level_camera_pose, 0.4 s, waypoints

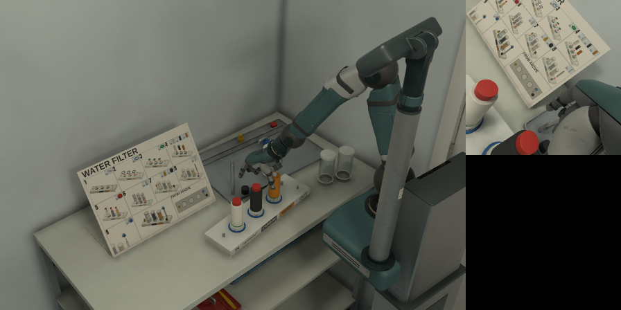R 64 1206 1439, 0 100 -2, -86 1 51, 71, tips 15 -11 123, 16 106 124, 6 43 76. Base. Camera 1378, -1 61 79, 100 1 0
R516801610500600498414501551071t500500500i500500500m500500500 B500500500

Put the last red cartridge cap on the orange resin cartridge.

R516797610500600498414500551056t500515501i500491502m500500499
